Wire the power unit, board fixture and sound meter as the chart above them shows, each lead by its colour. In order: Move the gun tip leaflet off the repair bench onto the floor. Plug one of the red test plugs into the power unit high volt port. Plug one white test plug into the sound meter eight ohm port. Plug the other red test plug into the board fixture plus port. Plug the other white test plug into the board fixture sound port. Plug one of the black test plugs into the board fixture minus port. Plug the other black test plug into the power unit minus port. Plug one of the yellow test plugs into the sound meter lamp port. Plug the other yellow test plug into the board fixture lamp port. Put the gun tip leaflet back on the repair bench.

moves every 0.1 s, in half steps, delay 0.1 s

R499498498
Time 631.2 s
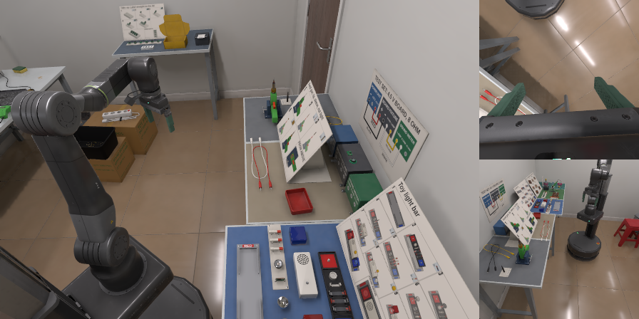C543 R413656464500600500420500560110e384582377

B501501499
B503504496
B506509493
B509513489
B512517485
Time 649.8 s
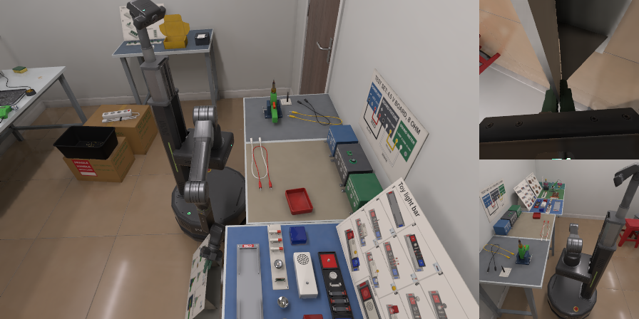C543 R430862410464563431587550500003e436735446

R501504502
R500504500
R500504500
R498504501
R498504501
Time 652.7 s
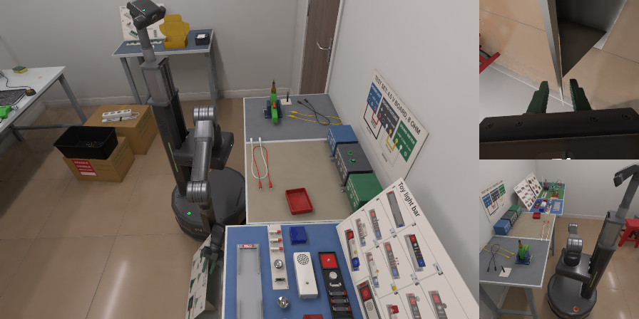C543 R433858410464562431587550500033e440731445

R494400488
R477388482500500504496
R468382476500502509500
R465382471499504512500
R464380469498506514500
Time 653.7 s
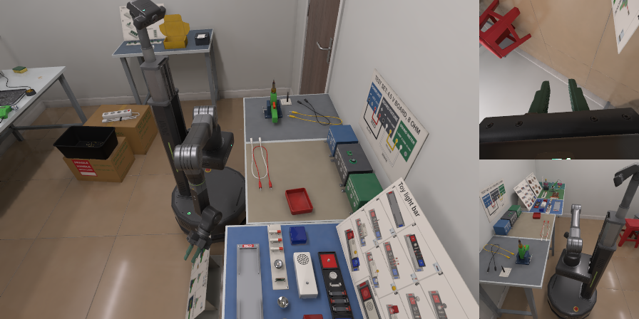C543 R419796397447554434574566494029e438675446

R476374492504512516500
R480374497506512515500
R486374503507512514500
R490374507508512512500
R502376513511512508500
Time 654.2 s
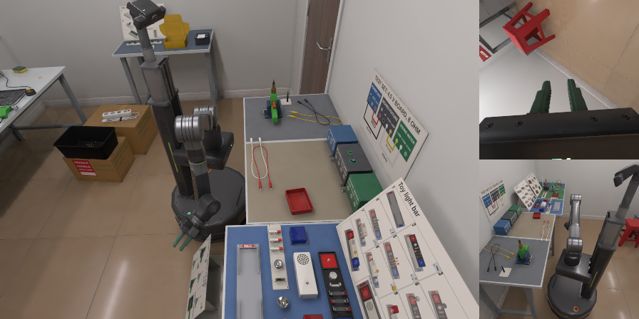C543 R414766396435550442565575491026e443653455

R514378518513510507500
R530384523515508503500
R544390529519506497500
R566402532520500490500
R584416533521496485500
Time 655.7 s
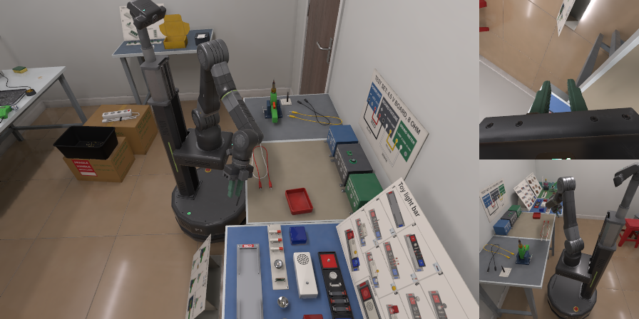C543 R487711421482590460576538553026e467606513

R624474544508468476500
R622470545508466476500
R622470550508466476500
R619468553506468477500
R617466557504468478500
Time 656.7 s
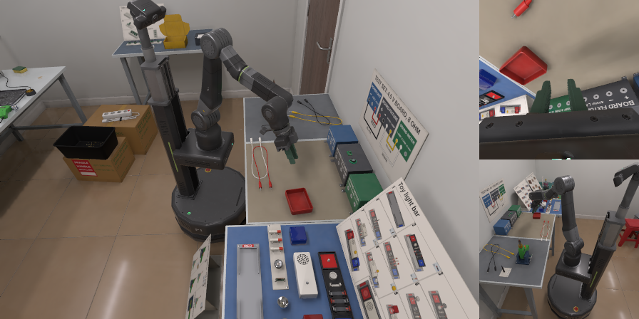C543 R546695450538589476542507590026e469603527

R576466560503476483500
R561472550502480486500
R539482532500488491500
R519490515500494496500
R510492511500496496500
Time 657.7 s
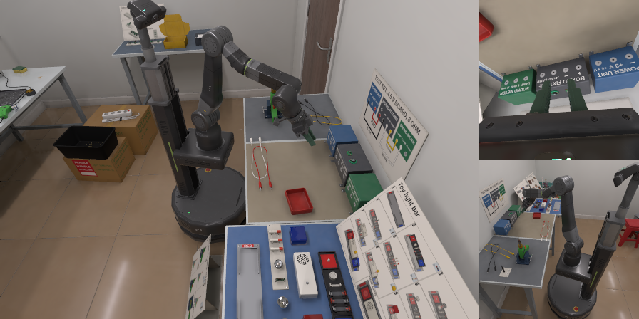C543 R565686465555583487522500597026e470602532

R508494512501496497500
R507494510
R505496506499498498500
hold
hold
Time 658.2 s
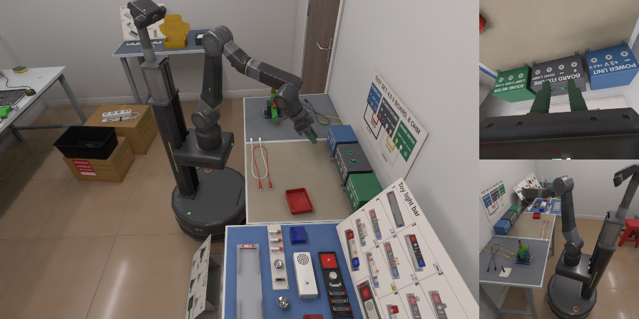C543 R567685467556582488520500598026e470602532

hold
R487504497500508500500
R476510492500520500500
R466516486500528500500
R457520482500536500500
R445526476500544500500
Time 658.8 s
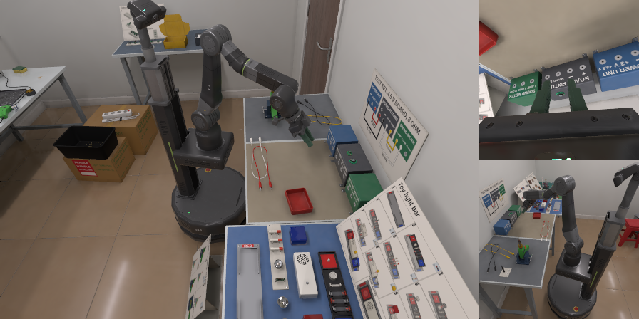C543 R562688464554582480535500594026e468601533

R437530474500550500500
R434534471501554502500
R432534472501556502500
R432534472500556500500
R430534473500556500500
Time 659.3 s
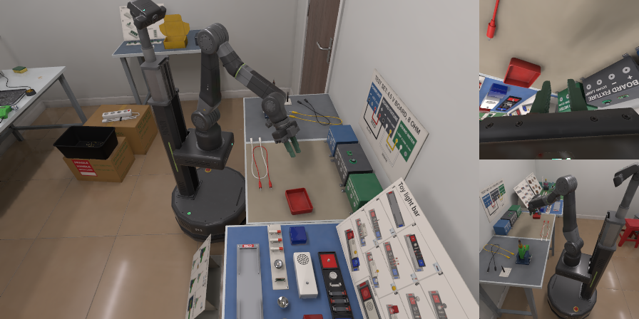C543 R543698456536583456578499562026e465600535

R428534474500556500500
R431534475498556501500
R434532477500552500500
R443528480500548500500
R449522483500540500500
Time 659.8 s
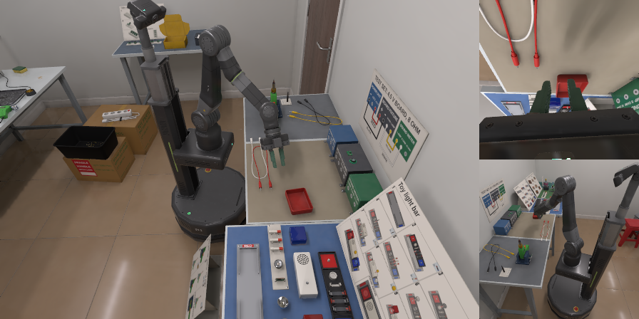C543 R527706450513583445597500523026e467601532

R461518489500530500500
R471512492500522500500
R482508496500514500500
R490504498500508500500
hold
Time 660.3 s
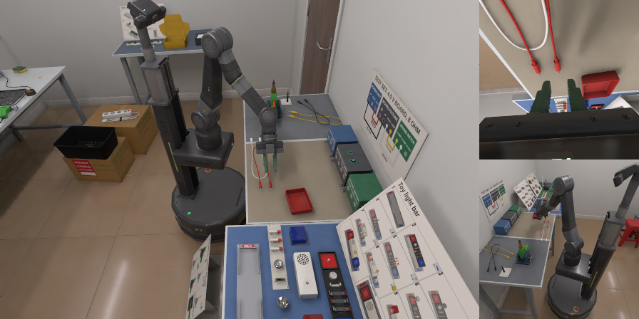C543 R518710447500583444600500500026e470602529

hold
hold
R499512494500496500500
R500528487500494500500
R501540484500494500500
R501542484500494500500
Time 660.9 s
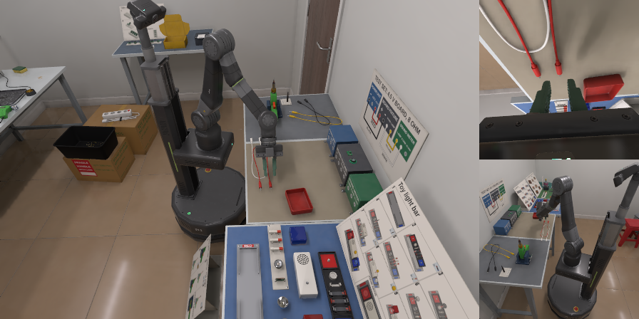C543 R518715445501583444600500502026e472603527

R500538487
R500532491500498500500
R498524496
R497516499
hold
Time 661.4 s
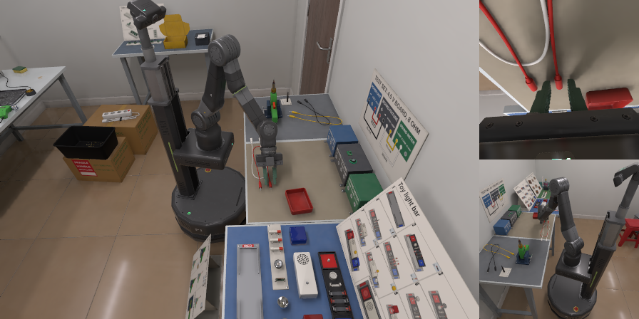C543 R518724442502583444600500505026e477607520

hold
hold
R501498502500500500474
hold
hold
hold
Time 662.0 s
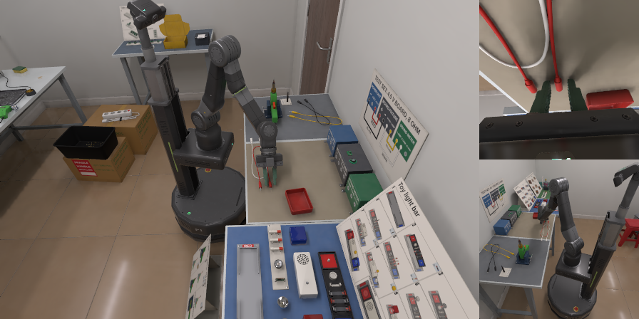C543 R519724442503583445600500505026e477607519

hold
hold
hold
hold
hold
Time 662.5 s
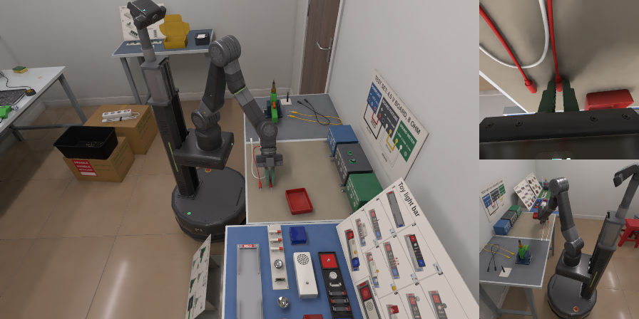C543 R519724442502583445600500505010e477607519

hold
hold
hold
R499478503498498501500
R503458505498494501500
R515444512500486500500
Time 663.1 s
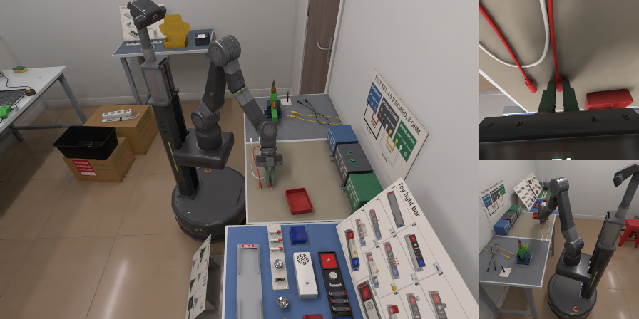C543 R519721442503583444600500506010e475606522

R529442521500474500500
R549458538500460500500
R566476549500450500500
R576490556500444500500
R577496559502442499500
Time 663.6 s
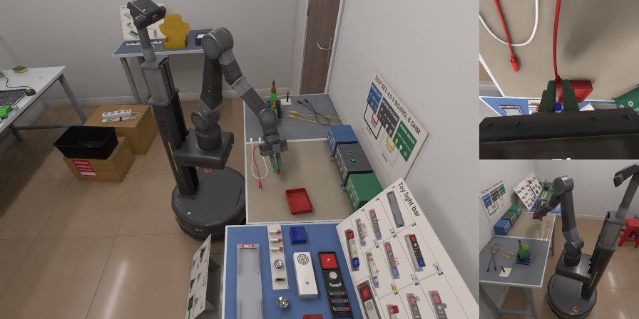C543 R529711449518583447594501534010e470602529

R579498563502442499500
R579500563500440500500
R578502565500440500500
R577504566500440500500
R577504566500440500500
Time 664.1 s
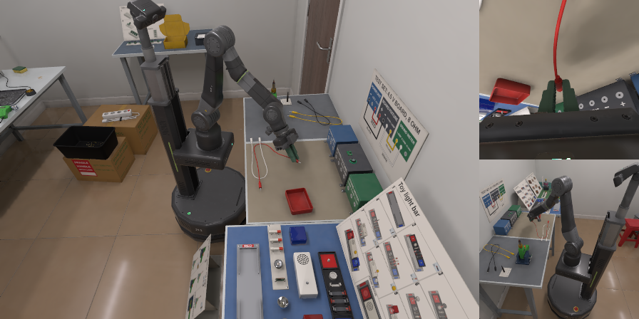C543 R552711468545583467559501581010e474603533

R576504565501442502500
R572504562503444501500
R567504556502450499500
R563506544500460500500
R559508533500470500500
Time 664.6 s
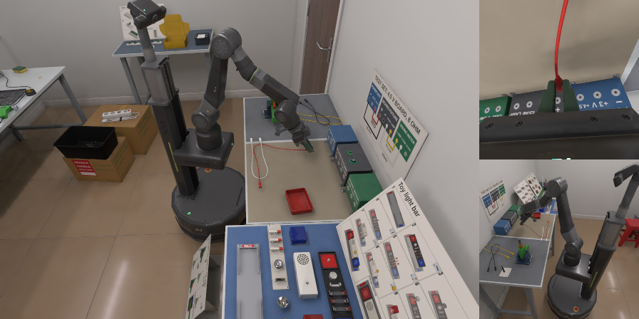C543 R572712484555583492513501599010e482606532

R553512520500482500500
R546512510500490500500
R536510504
R525506501
R512502501
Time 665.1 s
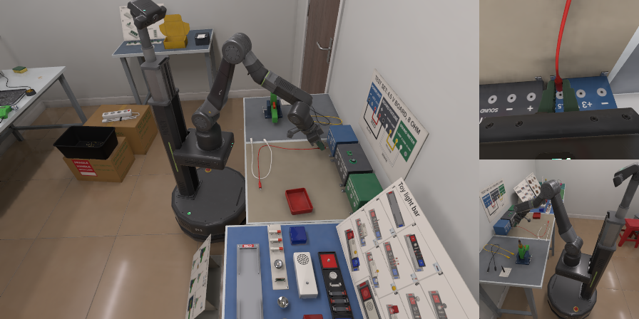C543 R584715488555583499500501600010e490610530

hold
hold
hold
hold
R497498499
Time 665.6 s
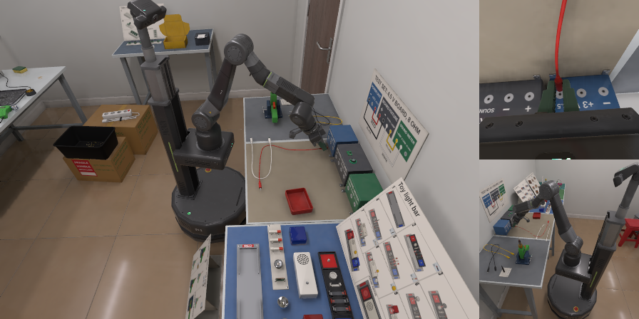C543 R586716488555583499500501600010e491611530

R496498500
hold
hold
hold
hold
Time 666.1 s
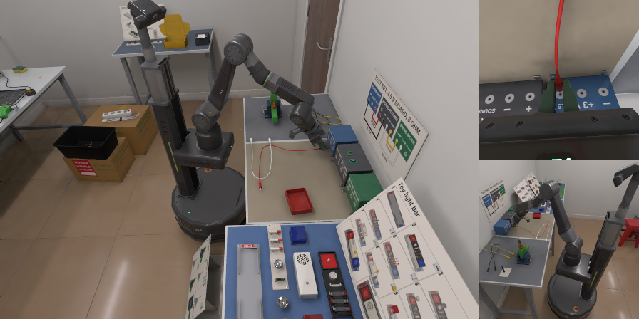C543 R586716488555583499500501600010e491611530

hold
hold
hold
hold
hold
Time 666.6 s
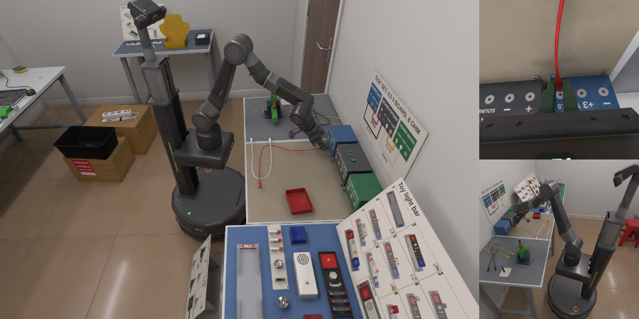C543 R586716488555583499500501600010e491611530

hold
hold
hold
R503500501
R506500499
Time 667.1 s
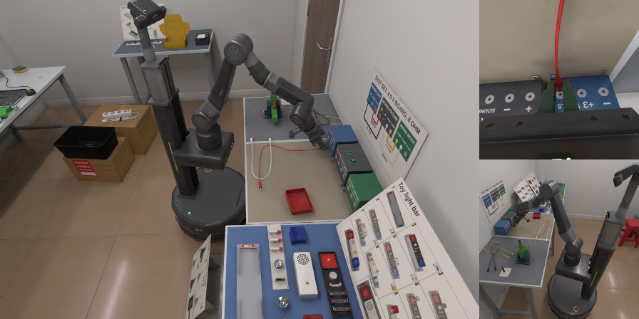C543 R586716488555583499500501600010e491611530

R509498500501500502500
R510498502
R510498502
R509498500
R509498500
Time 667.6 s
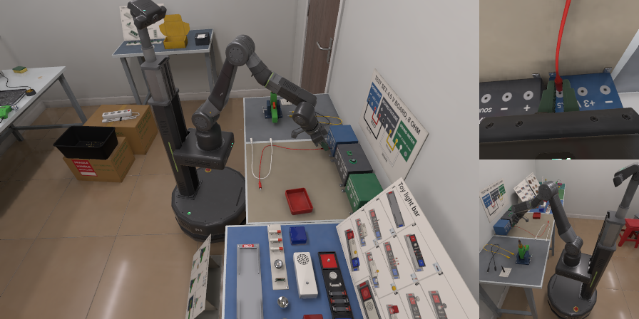C543 R588716488555584499500500600010e493612530

R510498502
R512498501
R513498500
R513498500
R513498500
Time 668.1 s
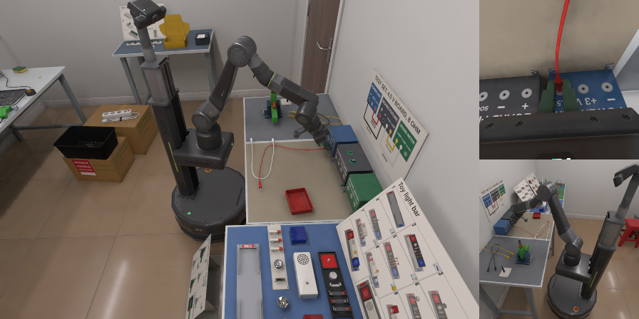C543 R591716488554584500500500600010e495613529

R518498500
R521498501500500496500
hold
hold
hold
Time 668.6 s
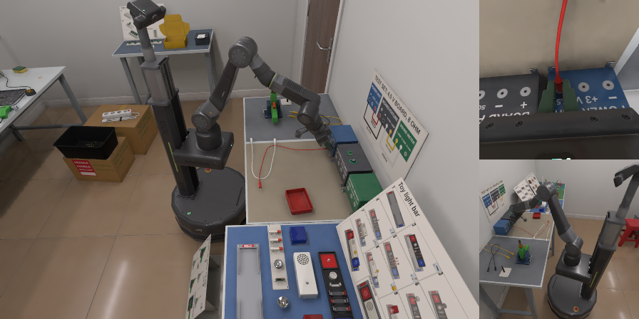C543 R592716488554584500500500600010e496614529

hold
hold
R504500500
R498500501
R496500500
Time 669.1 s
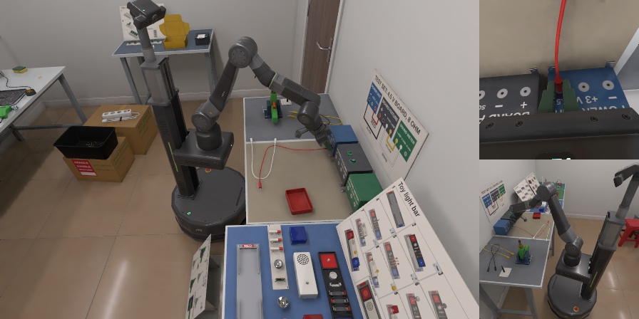C543 R592716488554584500500500600010e496613529

hold
R496498502
hold
hold
hold
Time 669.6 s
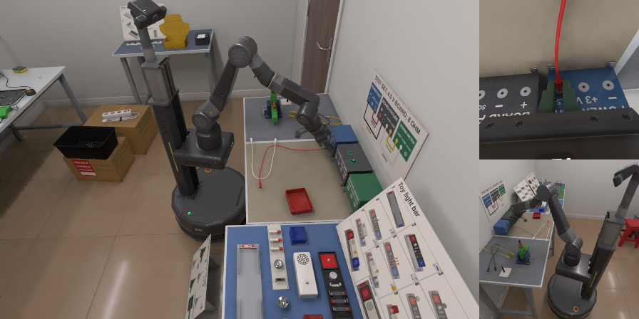C543 R592716488555583500500500600010e495613529

hold
hold
hold
hold
hold
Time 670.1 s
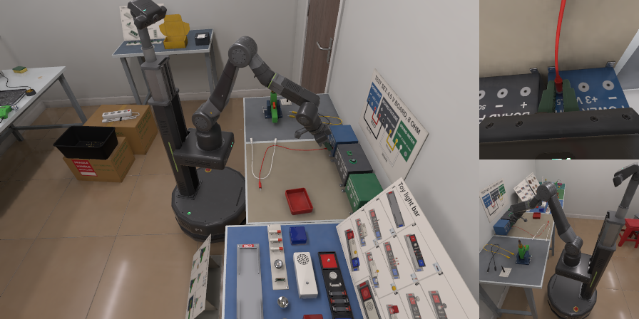C543 R592716488555583500500500600010e495613529

hold
R498498501501500502516
hold
R500498500
hold
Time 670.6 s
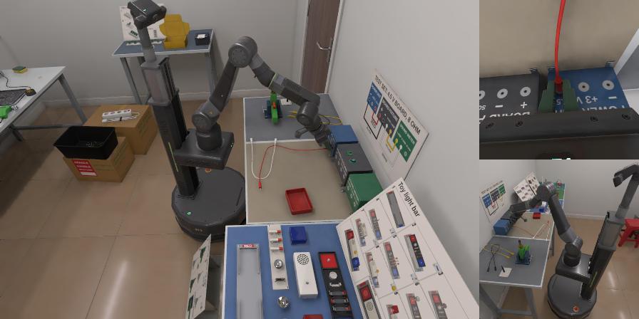C543 R592716488555584500500500600023e495613529

hold
hold
hold
hold
hold
R486482503499498498500
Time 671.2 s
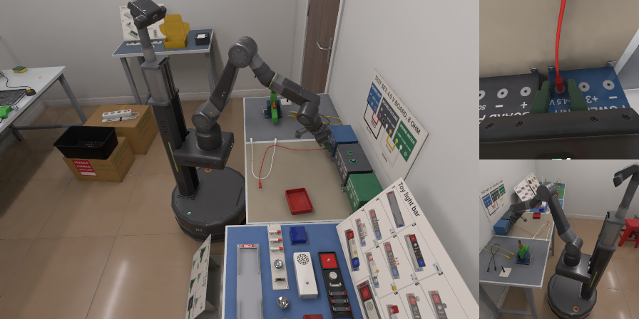C543 R592716488555584500500500600026e495613529

R471464506499496498500
R452456511500486500500
R438462520499472503500
R428476530500458500500
R422494540500448500500
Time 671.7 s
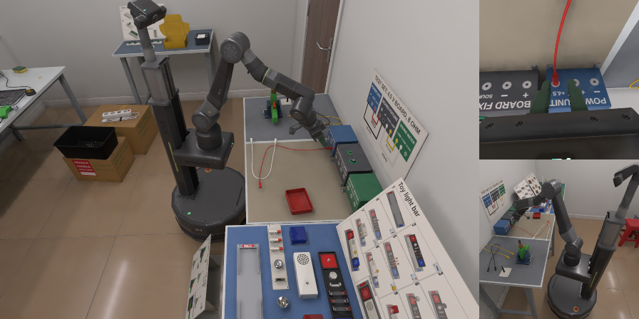C543 R581707491554584508485500599026e483607531

R420502541501442502500
R418504542501440502500
R415506544501440502500
R415506544499440503500
R414506542498440501500
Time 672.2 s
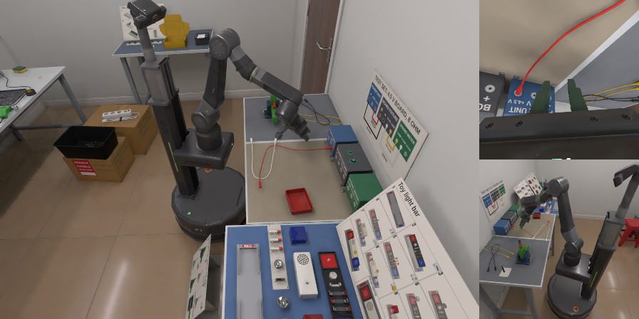C543 R561708500544584532441500581026e476604530

R413506540501440502500
R418506537501444502500
R425506534501448502500
R438504527498456501500
R450504521498466501500
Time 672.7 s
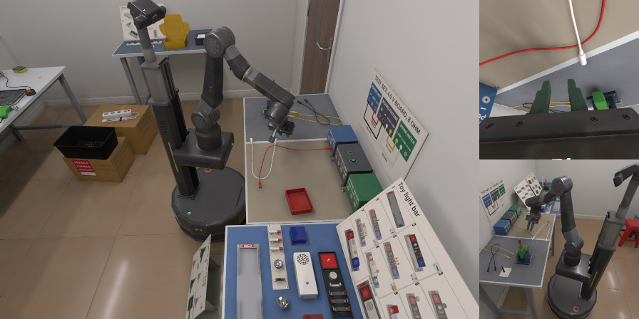C543 R540710510522584549409500541026e472603531

R463502516501476502500
R474502511501484502500
R487500505
R495500503500496500500
hold
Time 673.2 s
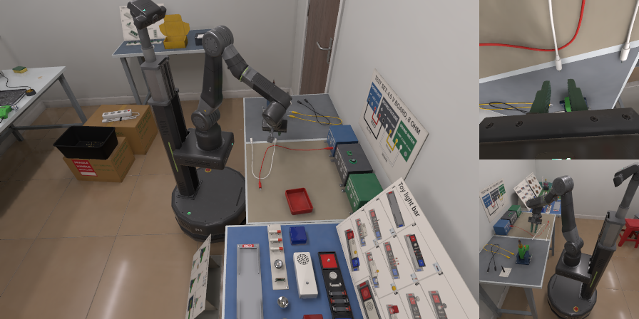C543 R531710514511585552402500521026e470602532

hold
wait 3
R501500502
hold
hold
hold
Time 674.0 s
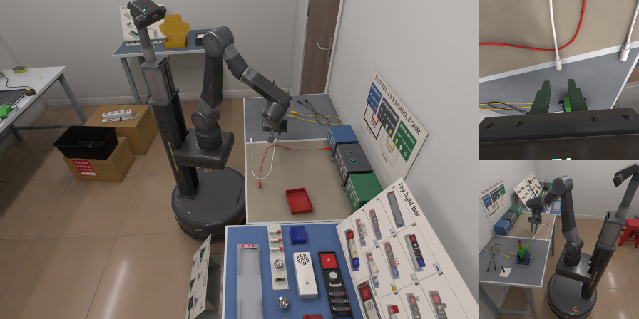C543 R531711514511584552402500520026e471602532

R500514504
R499530507
R500540509
R500542509
R500538509
R499532507
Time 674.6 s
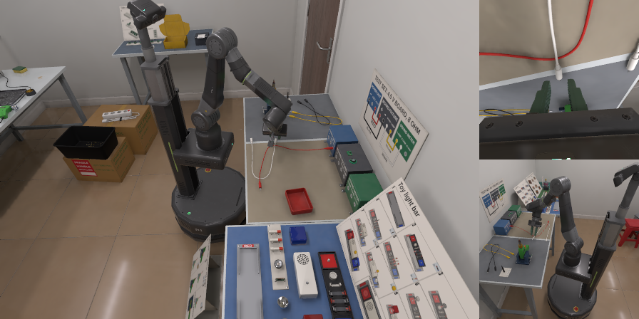C543 R531720515511584553402500520026e476604529

R500522504
R499514503
hold
hold
R500498500500500500474
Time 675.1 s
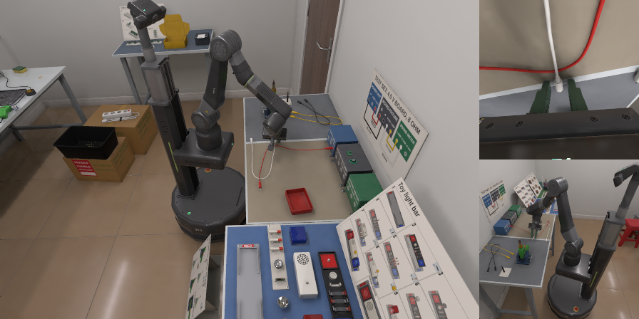C543 R531724516511584553402500520026e479605528

hold
hold
hold
hold
hold
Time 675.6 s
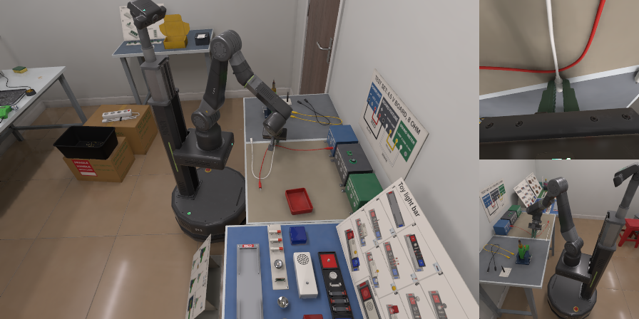C543 R531724516511584553402500520010e479605528

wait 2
R498478501
R500456500500502500500
R506434495498506501500
R517424485500514500500
R540430459500526500500
